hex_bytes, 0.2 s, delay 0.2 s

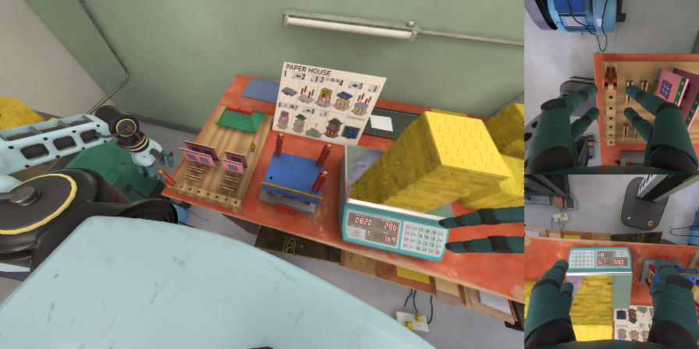R 361 281 40, 0 100 0, -98 0 22, 112, tips 19 -66 131, 19 66 131, -19 66 131, -19 -66 131. L -355 529 326, 0 100 0, 29 0 96, 37, tips 19 26 131, 19 -26 131, -19 -26 131, -19 26 131. Base. Head 25 60. Camera 1476, 0 87 50, 100 0 0

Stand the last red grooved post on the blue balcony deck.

8008008008008008000008008008008008008008008008008008008008007FD897800800800FFF8007DC7F780080D80180080D801800800800800800800800800
